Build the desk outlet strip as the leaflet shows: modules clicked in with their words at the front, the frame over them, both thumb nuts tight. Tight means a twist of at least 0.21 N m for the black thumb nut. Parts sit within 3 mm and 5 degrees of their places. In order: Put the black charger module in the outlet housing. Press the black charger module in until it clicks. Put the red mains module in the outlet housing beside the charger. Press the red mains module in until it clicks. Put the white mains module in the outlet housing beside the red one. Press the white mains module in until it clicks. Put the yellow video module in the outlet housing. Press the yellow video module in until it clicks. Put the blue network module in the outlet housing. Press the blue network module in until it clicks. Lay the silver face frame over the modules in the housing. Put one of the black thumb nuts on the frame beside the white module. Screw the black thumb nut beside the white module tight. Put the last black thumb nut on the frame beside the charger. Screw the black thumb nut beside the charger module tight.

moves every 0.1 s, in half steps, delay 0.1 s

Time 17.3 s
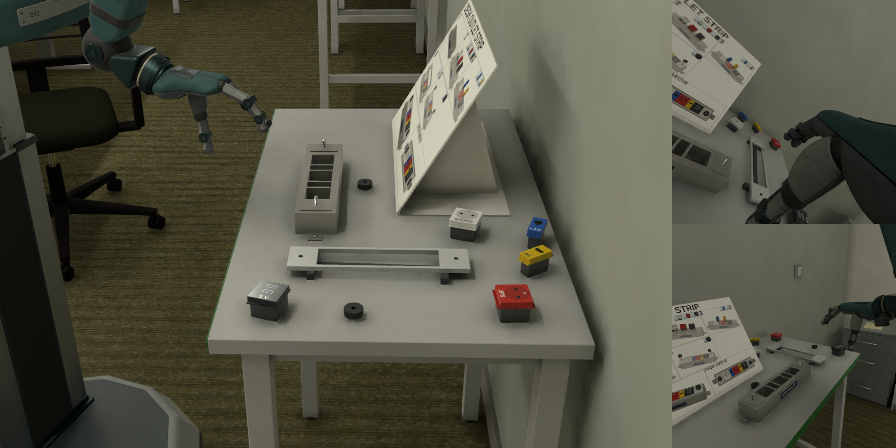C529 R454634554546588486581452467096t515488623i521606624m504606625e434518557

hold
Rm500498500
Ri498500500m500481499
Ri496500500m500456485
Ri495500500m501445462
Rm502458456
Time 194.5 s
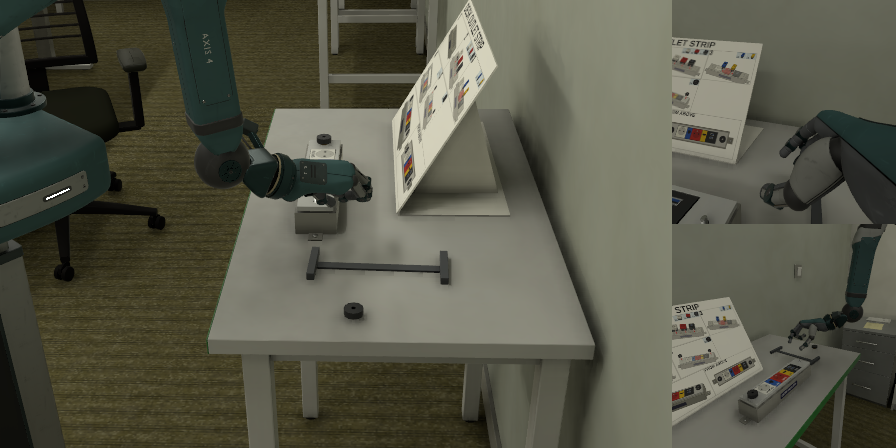C529 R498656533530576558595481476026t515519624i515575625m507544574e440536499

R500518371501532524500
R498520369502534520500
R497524374503532515500
R499530396503526513500
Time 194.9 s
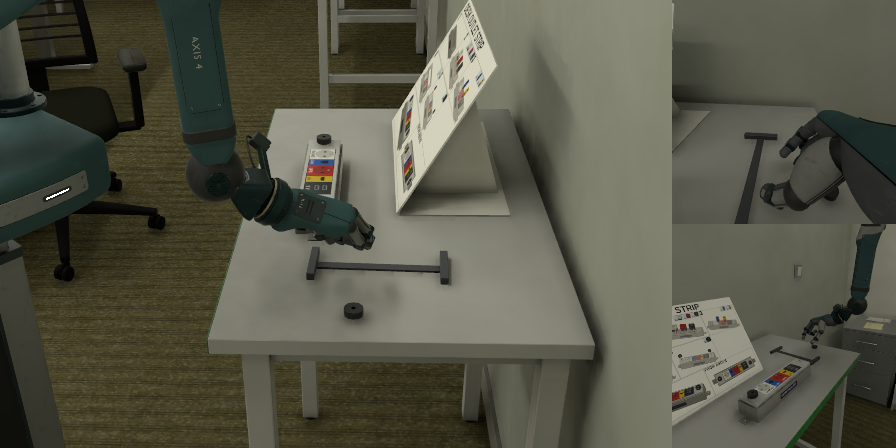C529 R497660507531579552589496454026t515519624i515575625m507544574e442534486

R499532425501520508500
R500522456
hold
hold
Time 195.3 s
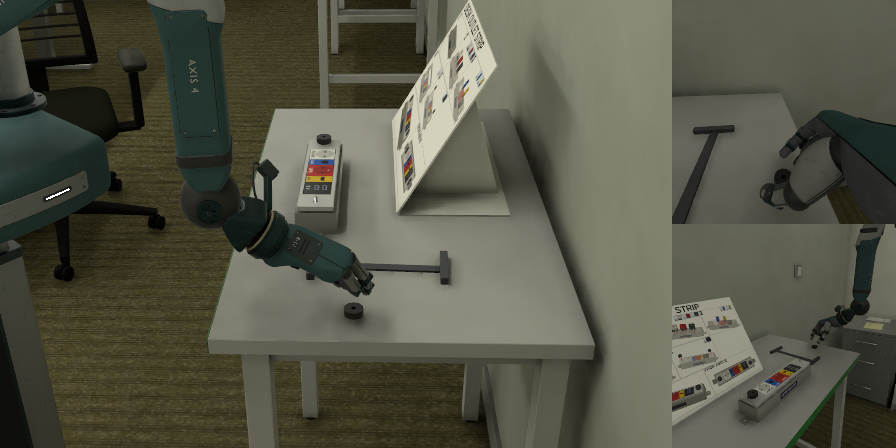C529 R497665494533580550583501444026t515519624i515575625m507544574e444537481

hold
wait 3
R501500498
hold
hold
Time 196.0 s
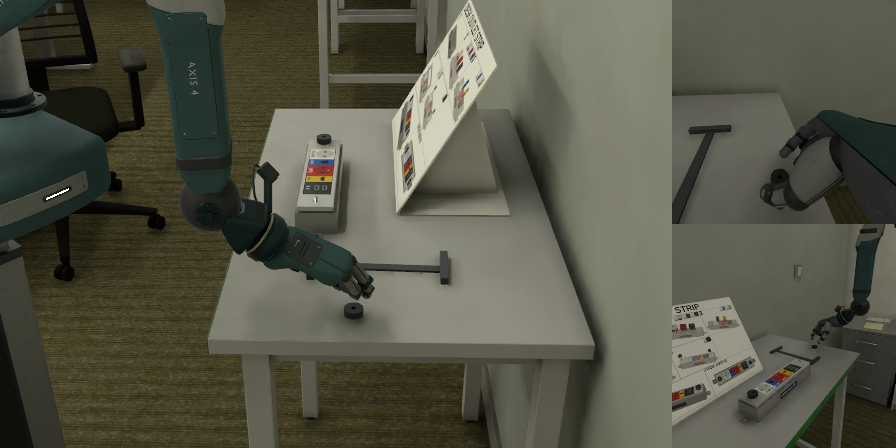C529 R497665493533581549583500444026t515519624i515575625m507544574e445537480

hold
R504510495500502500500
R508520491
R509528492
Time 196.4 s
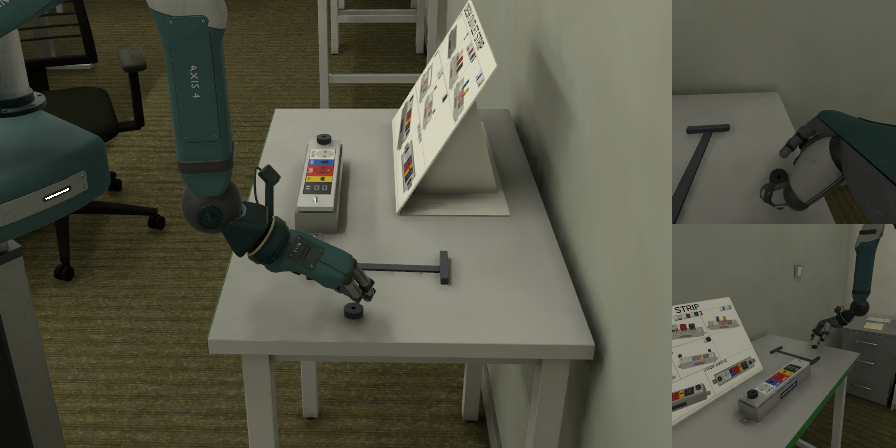C529 R498667492533581549582501443026t515519624i515575625m507544574e446539480

R505532494
R503528497
R500522497
R498512499
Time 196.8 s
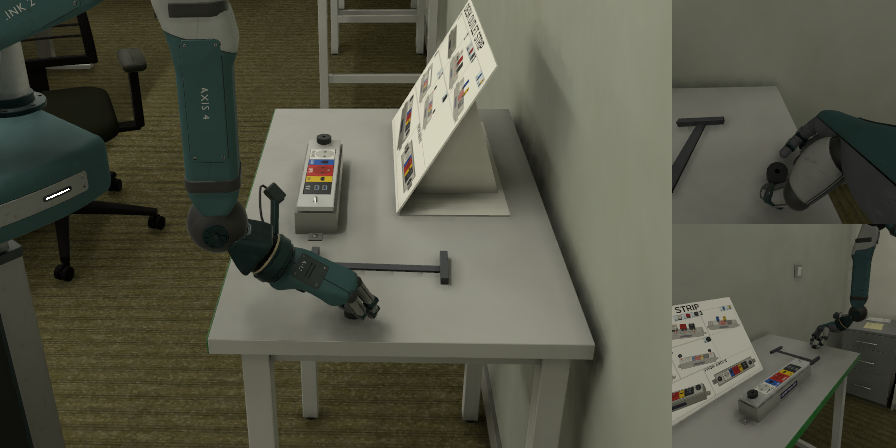C529 R499673492533581549582500443026t515519624i515575625m507544574e449545480

hold
R500500500
hold
Rt500504500i500496500
hold
Rt500504500i500496500
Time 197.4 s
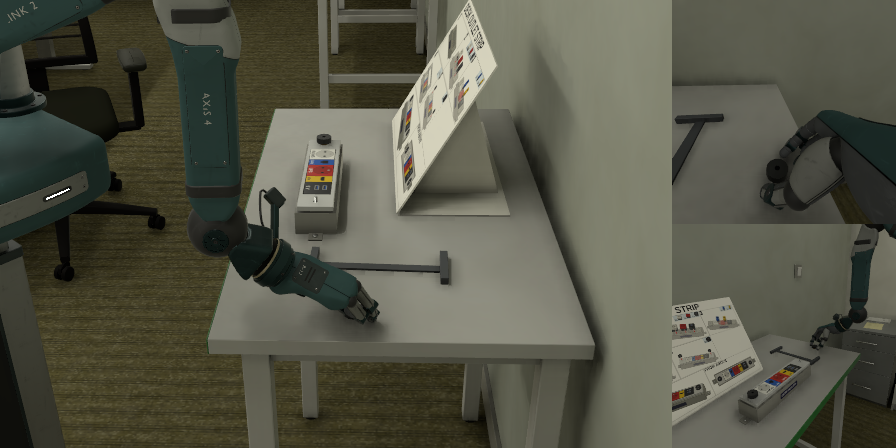C529 R499674492534581549582500443023t515520624i515573625m507544574e449545480

Rt500504500i500496500
Ri500496500
Rt500503500i500496500
Rt500504500i500496500
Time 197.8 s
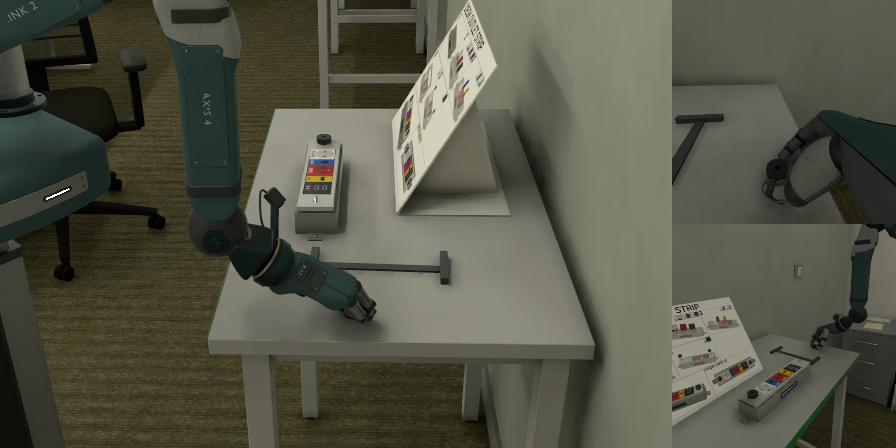C529 R499674492534581549582500443015t515525624i515568625m507544574e449545480

Ri500496500
Rt500501500i500495500
Rt500505499i501494499
Rt501513496i502487496m500500497
Rt502520494i503482494
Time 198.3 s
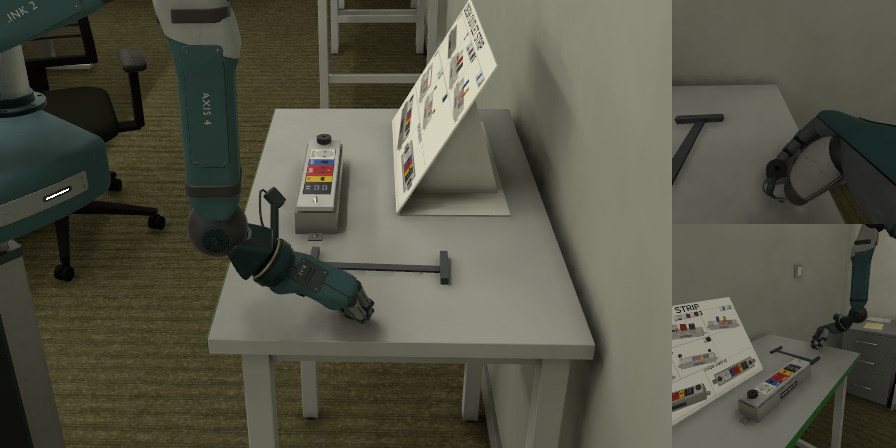C529 R499674492534581549582500443013t515527624i516565625m507544573e449545480

R499494502m500500497
R496466517500496497500t501519495i502482494m500500497
R490438541501490496500t502519495m500500497
R482438576501482493500m500500497
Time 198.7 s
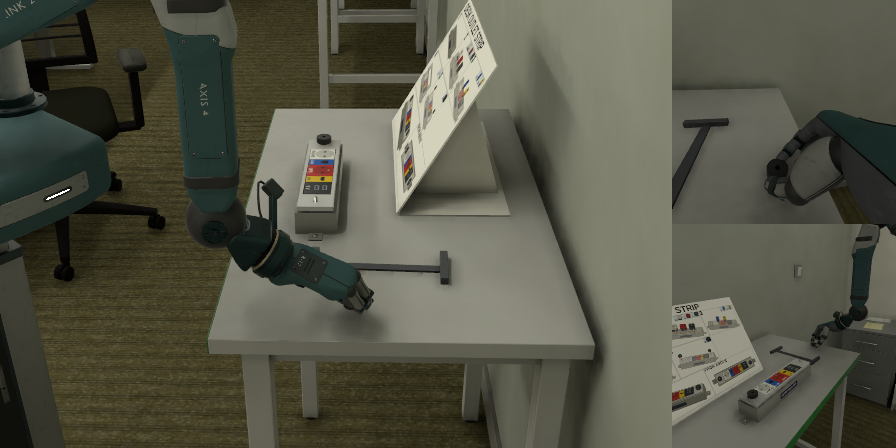C529 R498667496533580550584499446011t514528624i515564625m507544569e446540482

R477452605502476488500
R475466619503472487500m500500497
R473474625503470490500
R472476629503470497500
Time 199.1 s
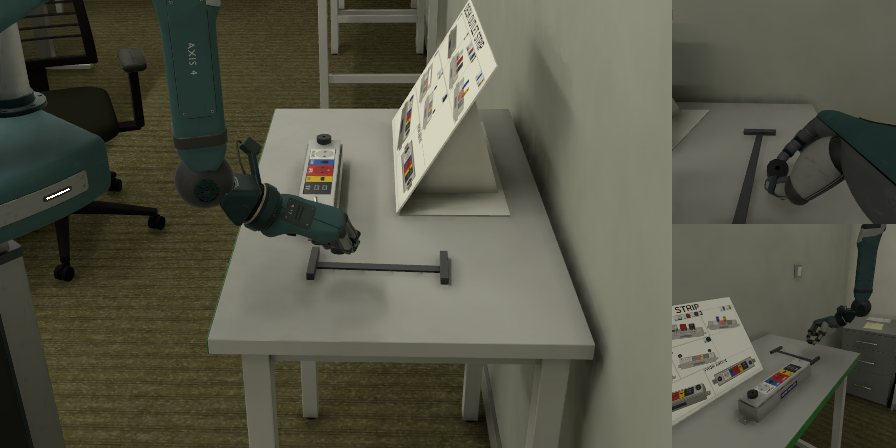C529 R493659519529577557593492463011t514528624i515565625m507544566e440535495

R472476629500470503500m500500497
R474476631497472507500
R475480626496474512500
R479498602496480512500m500501499
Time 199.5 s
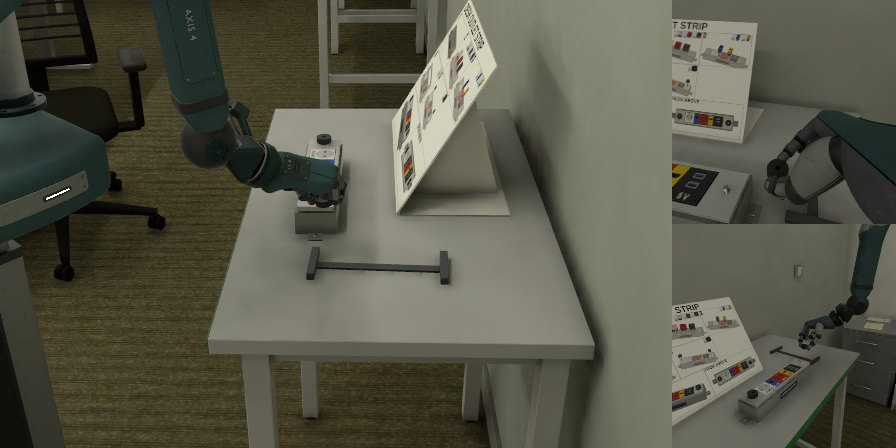C529 R487654546513579560598496483011t514528624i515565625m507544563e432530506

R483514571495486509500
R490514538
R496506515
R497500503500500500500
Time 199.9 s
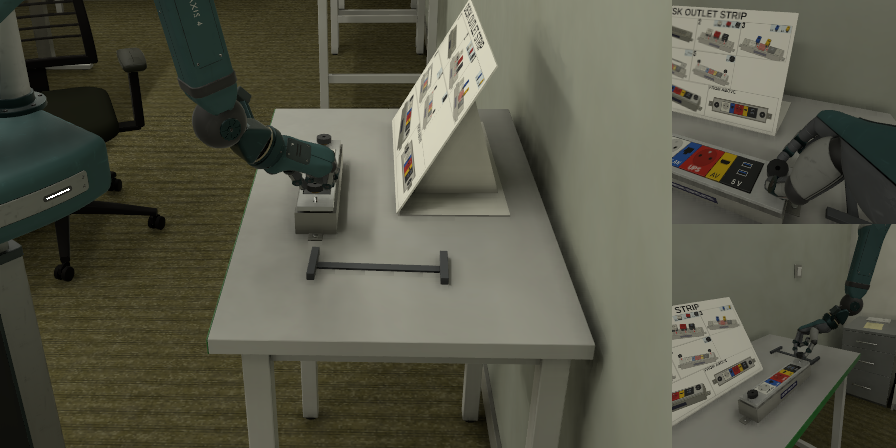C529 R485656555506581559599500489011t514528624i515565625m507545562e431532511

hold
R500500500
R502506501
R500510503499498502500
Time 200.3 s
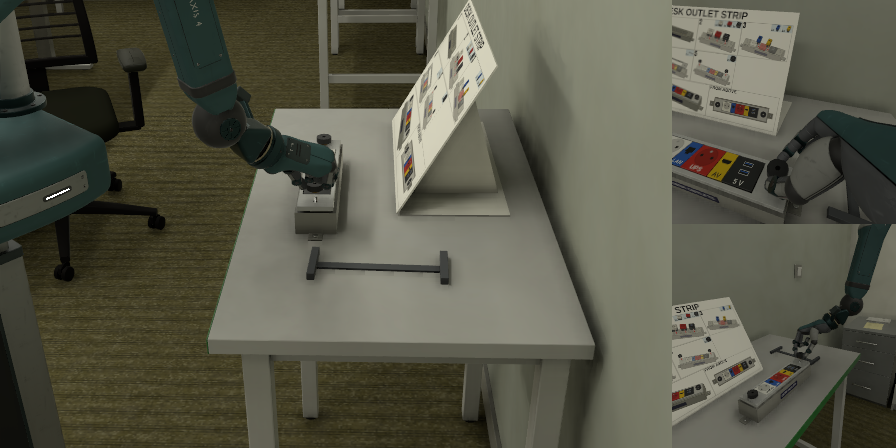C529 R485657555506581559599500489011t514528624i515565625m507545562e431532511

R499512502
R498510499
R498508499
R500506500
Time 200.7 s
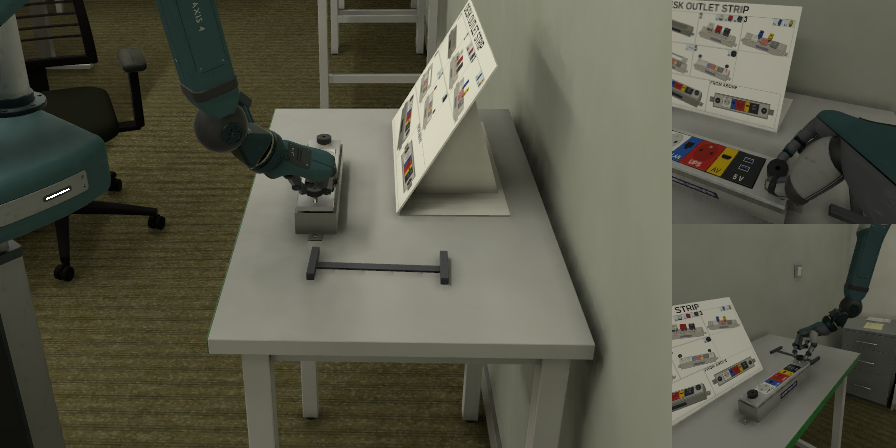C529 R485659556505581558599501490011t514528624i515565625m507545562e432534512

R500504500
R500504500500500500500
hold
hold
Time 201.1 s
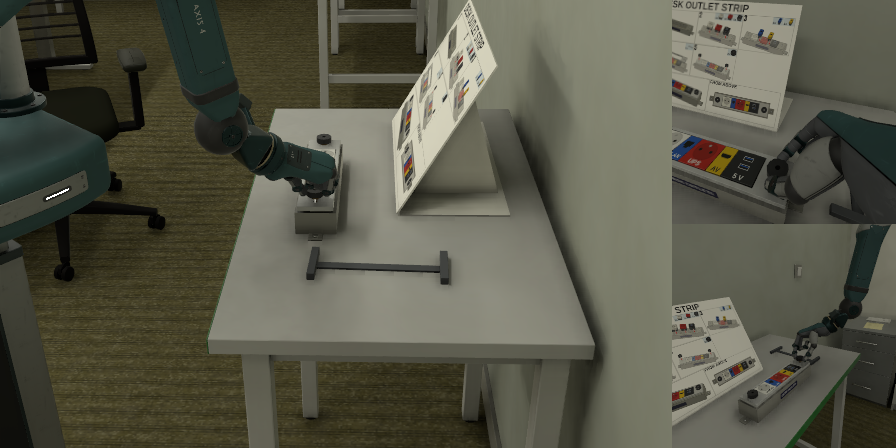C529 R485660556505581558599501490011t515529624i515565625m507545562e432534512

Rt504518495
hold
hold
R497498500
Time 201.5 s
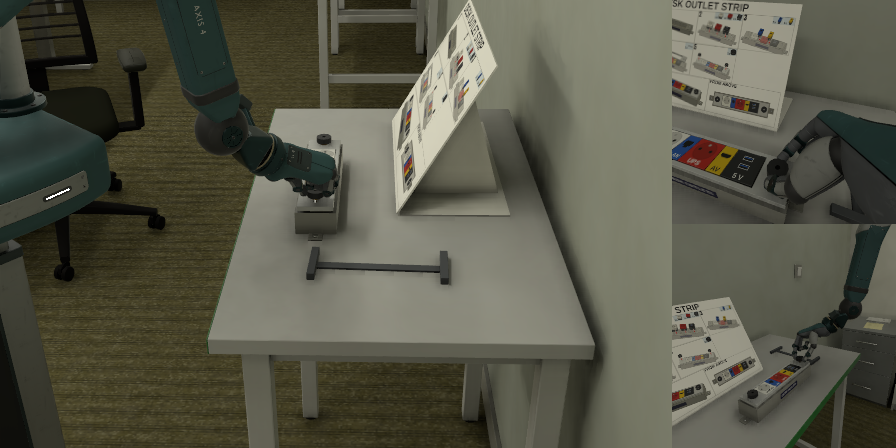C529 R485660556505581558599501490011t516529624i515565625m507545562e432534512

hold
hold
Rt501513496i502485495
Rt500504499i501495499
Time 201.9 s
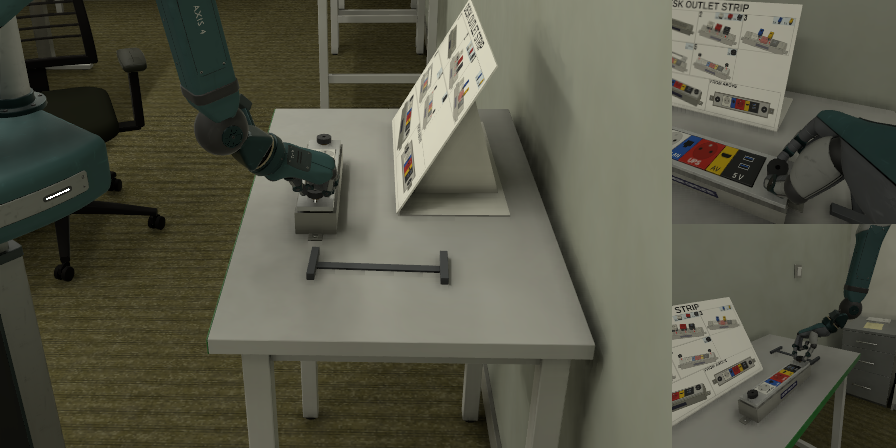C529 R485660556505581558599501490011t516529624i515565625m507545562e432534512

Rt500499500i500501500
R500500500t500497500i500503500
Rt501495500i500504500
Rt500486500i500513500m500499505
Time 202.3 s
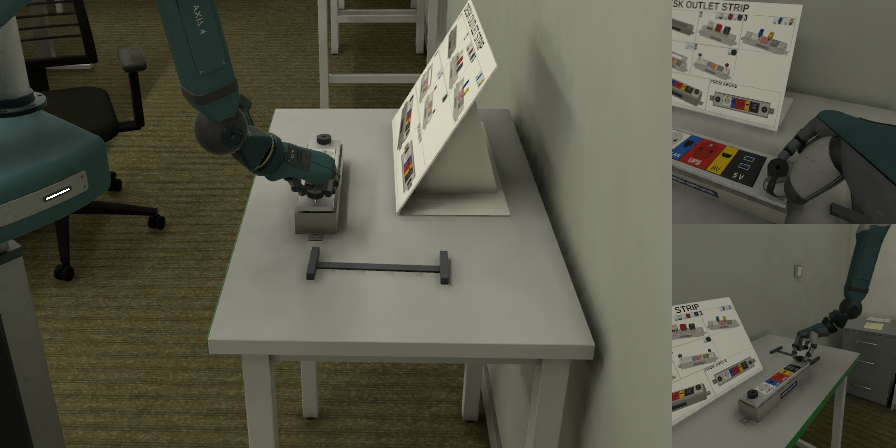C529 R485660556505581558599501490016t516526624i515569625m507545563e432534512

Rt499488500i500511500m500499506
Rt499492500i500507500m499501507
Rm499500506
Rm499500505
